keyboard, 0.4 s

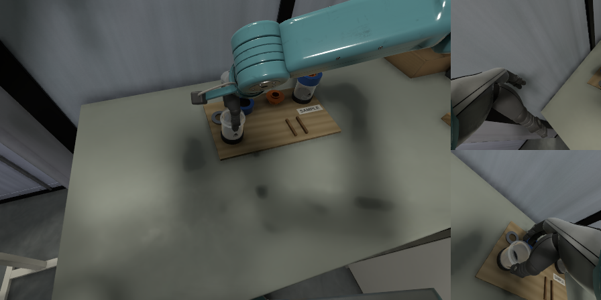R 15 349 349, 1 100 0, -15 0 99, 62, tips 15 8 124, 21 85 125, 4 85 125. L -280 17 339, 0 100 0, 7 0 -100, 96, tips 15 12 123, 21 -106 124, 4 -106 125. Camera 1281, 0 82 57, 100 0 0

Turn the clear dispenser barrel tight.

R> d1 s2 q38 x1
